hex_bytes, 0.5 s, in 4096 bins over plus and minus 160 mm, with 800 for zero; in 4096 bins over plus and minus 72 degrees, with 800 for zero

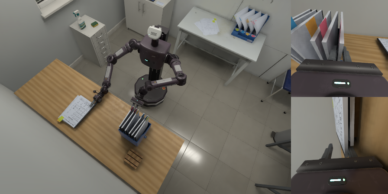R -504 1427 599, -54 15 -83, 9 99 13, 45. L -76 1232 474, -46 37 -81, -86 3 50, 19. Base. Camera 2256, 3 89 45, 100 -3 0

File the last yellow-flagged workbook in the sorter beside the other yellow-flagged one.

8037FE7FA7F58017FAFFF8067FB7F6800800800E21800800800
